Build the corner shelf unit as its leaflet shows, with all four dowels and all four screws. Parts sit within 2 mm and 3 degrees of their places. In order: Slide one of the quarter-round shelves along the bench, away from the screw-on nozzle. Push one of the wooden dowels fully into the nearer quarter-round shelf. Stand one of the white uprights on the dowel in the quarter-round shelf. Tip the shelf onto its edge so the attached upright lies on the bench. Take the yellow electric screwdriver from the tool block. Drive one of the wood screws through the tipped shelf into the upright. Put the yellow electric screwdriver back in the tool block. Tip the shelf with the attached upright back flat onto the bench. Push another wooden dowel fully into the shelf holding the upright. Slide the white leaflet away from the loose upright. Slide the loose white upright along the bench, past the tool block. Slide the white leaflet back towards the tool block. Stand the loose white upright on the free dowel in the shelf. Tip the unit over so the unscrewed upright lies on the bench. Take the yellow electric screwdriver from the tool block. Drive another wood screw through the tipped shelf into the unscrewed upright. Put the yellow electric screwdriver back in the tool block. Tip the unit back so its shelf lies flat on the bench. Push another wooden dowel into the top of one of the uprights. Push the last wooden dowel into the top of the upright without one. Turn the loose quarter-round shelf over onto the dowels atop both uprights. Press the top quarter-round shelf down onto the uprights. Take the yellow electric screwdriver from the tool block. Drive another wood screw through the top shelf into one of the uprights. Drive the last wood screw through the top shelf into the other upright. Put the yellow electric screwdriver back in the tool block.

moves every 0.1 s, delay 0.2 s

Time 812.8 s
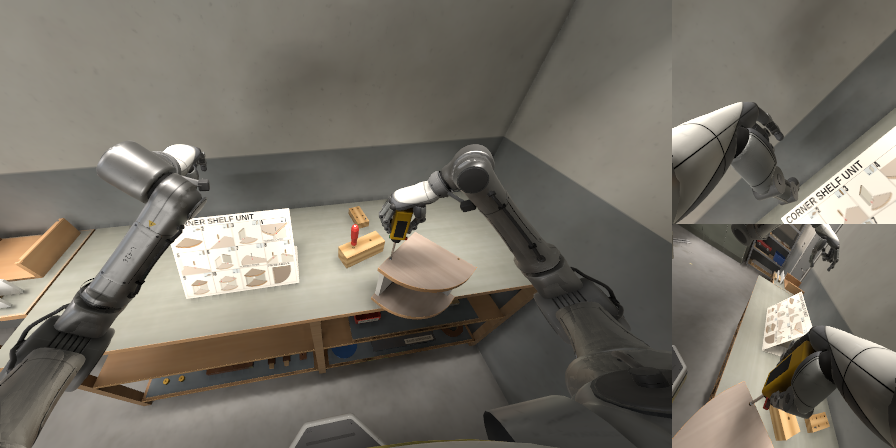C545 R542614363496600501402496518035t514523634i525574635m507575635r489572631e616608301 L411586378480590539506541409042t512489631i516409632m507453580r489456571e383609281 E491545

R501510499t506550478
Rt506550478
R500509499t506550478
Rt506550478r500494499
R500510499t506550478
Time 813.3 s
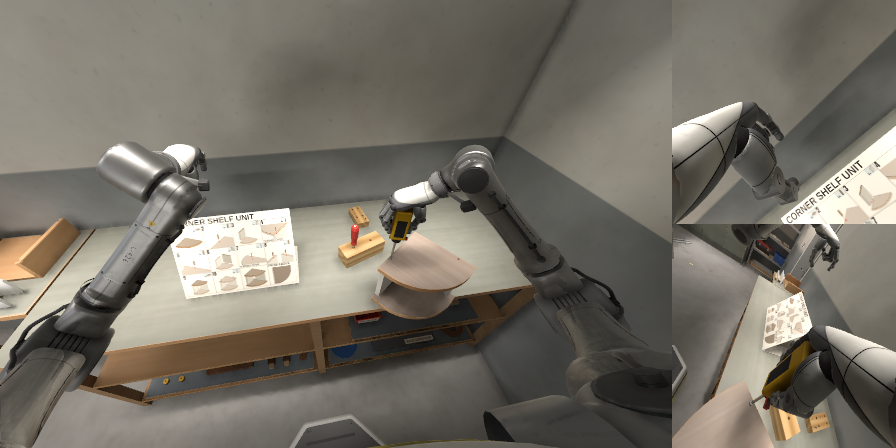C545 R542615363496600501402496518035t514523634i525574635m507575635r489572631e616608301 L411586378480590539506541409042t512489631i516409632m507453580r489456571e383609282 E491545

Rt506550478
Rt506550478
Rt506550478r500493498
Rt506550478
R500510499t506550478
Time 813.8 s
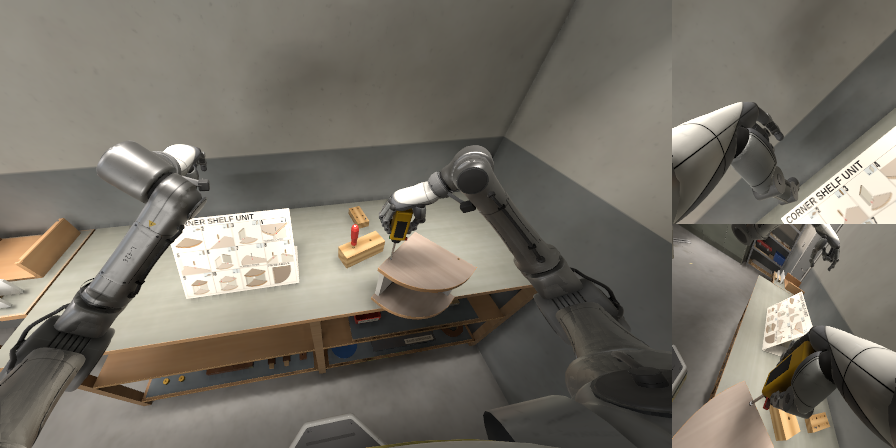C545 R542615363496600501402496518035t514523634i525574635m507575635r488572631e616608301 L411586378480590539506541409042t512489631i516409632m507453580r489456571e383609281 E491545

Rt506550478
Rt506550478
Rt506550478
Rt506550478
R501510499t506550478
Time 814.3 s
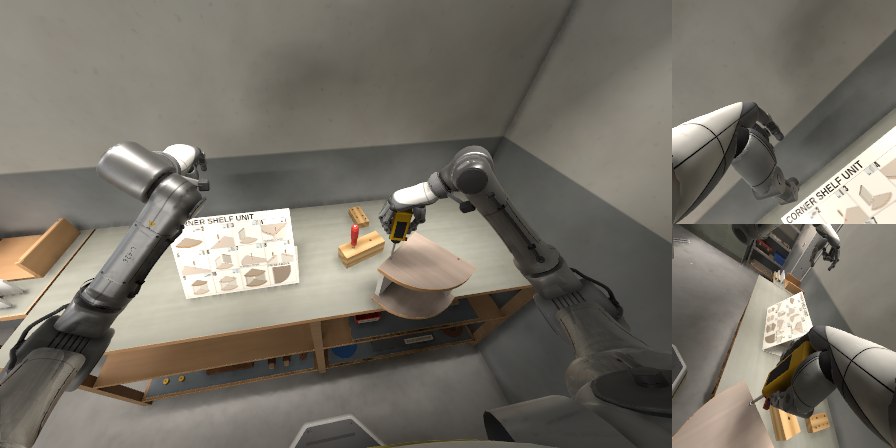C545 R542615363496600501402496518035t514523634i525574635m507575635r488572631e616608301 L411586378480590539506541409042t512489631i516409632m507453580r489456571e383609281 E491545

Rt506550478
Rt506550478
Rt506550478
R500509499t506550478
Rt506550478
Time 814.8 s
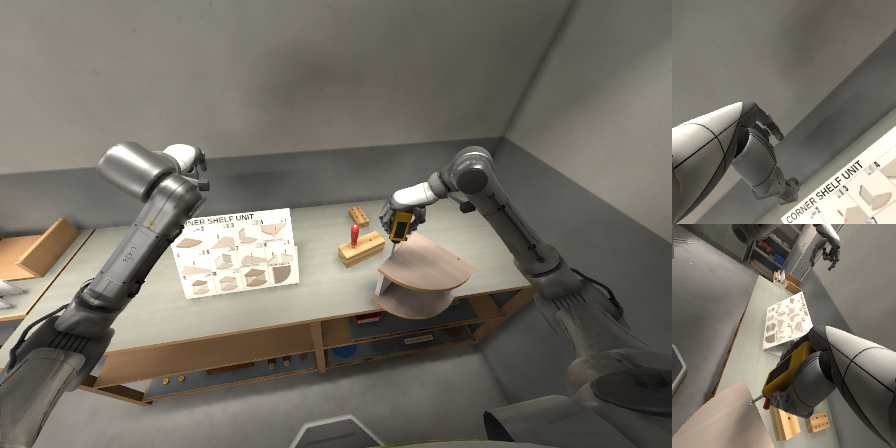C545 R542615363496600501402496518035t514523634i525574635m507575635r488572631e616608301 L411586378480590539506541409042t512489631i516409632m507453580r489456571e383609282 E491545

Rt506550478
Rt506550478
Rt506550478
Rt506550478
Rt506550478
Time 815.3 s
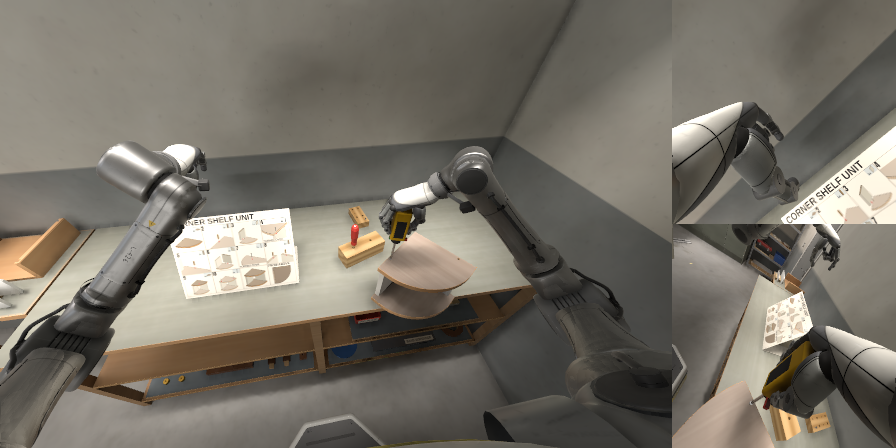C545 R542615363496600501402496518035t514523634i525574635m507575635r488572631e616608301 L411586378480590539506541409042t512489631i516409632m507453580r489456571e383609281 E491545

Rt506550478
Rt506550478
Rt506550478
Rt506550478
Rt506550478
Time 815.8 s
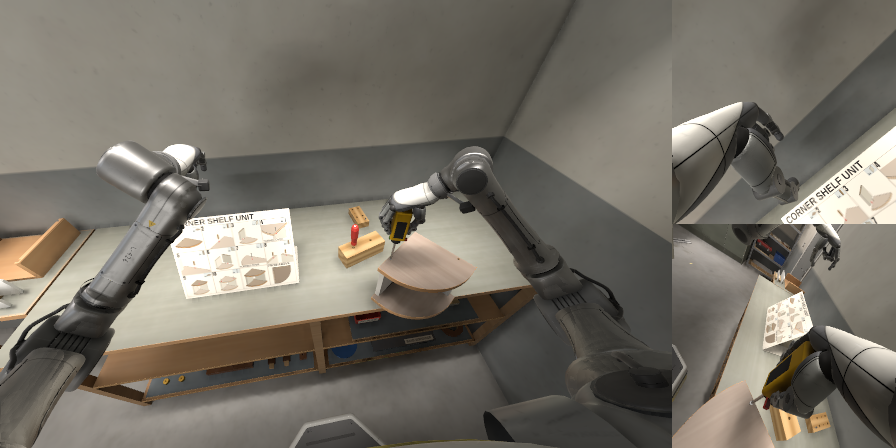C545 R542616363496600501402496518035t514523634i525574635m507575635r488572631e616608300 L411586378480590539506541409042t512489631i516409632m507453580r489456571e383609281 E491545

Rt506550478
Rt506550478
Rt506550478
Rt506550478
Rt506550478
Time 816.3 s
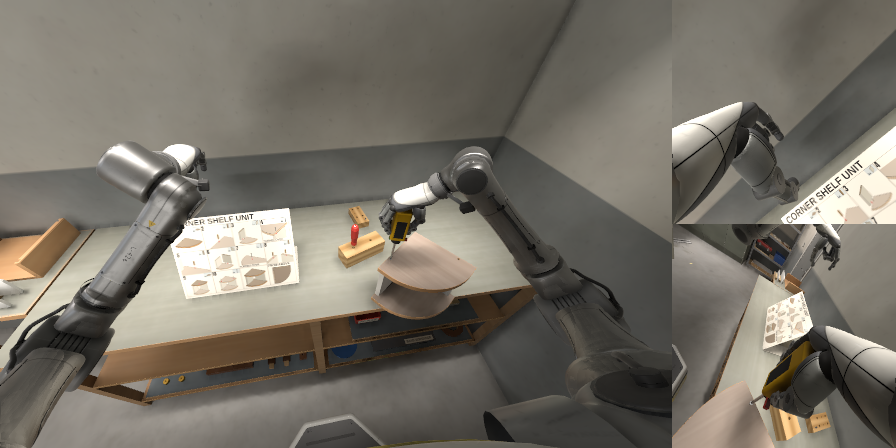C545 R542616363496600501402496518035t514523634i525574635m507575635r488572631e616608300 L411586378480590539506541409042t512489631i516409632m507453580r489456571e383609281 E491545

Rt506550478
R500509499t506550478
Rt506550478
Rt506550478
R500510498t506550478
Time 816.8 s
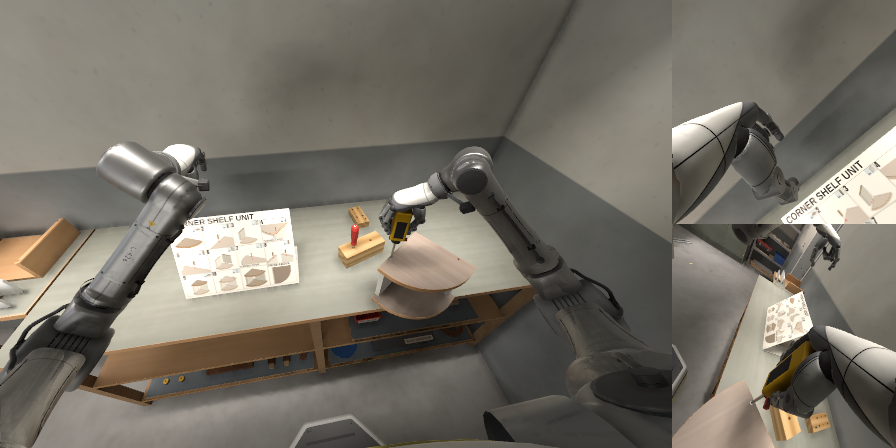C545 R542616363496600501402496518035t514523634i525574635m507575635r488572631e615608301 L411586378480590539506541409042t512489631i516409632m507453580r489456571e383609281 E491545

Rt506550478
Rt506550478
Rt506550478
Rt506550478
Rt506550478
